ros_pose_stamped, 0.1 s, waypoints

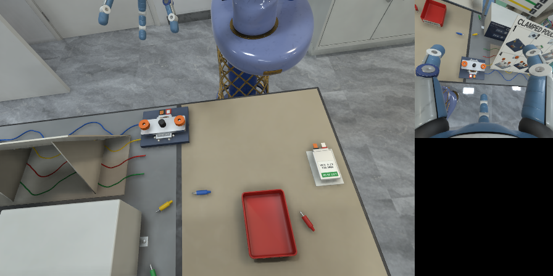R 287 -299 301, 74 -18 -64, -30 -95 -8, 142, tips 0 -82 147, 71 41 147, -71 41 147. Base. Camera 773 -142 620, -49 -7 -87, 6 99 -12
pose: {position: {x: 0.2867, y: -0.2992, z: 0.3006}, orientation: {x: 0.894, y: -0.152, z: 0.421, w: 0.029}}
gripper: {position: 0.1421}
thumb: {thumb_x: 0.0000, thumb_y: -0.0818, thumb_z: 0.1467}
index: {index_x: 0.0707, index_y: 0.0408, index_z: 0.1467}
middle: {middle_x: -0.0707, middle_y: 0.0408, middle_z: 0.1467}
base: {forward: 0.0000, left: 0.0000, turn_left: 0.000}

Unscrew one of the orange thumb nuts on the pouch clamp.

pose: {position: {x: 0.2915, y: -0.2995, z: 0.2908}, orientation: {x: 0.898, y: -0.200, z: 0.392, w: 0.017}}
base: {forward: -0.0005, left: 0.0004, turn_left: 0.000}
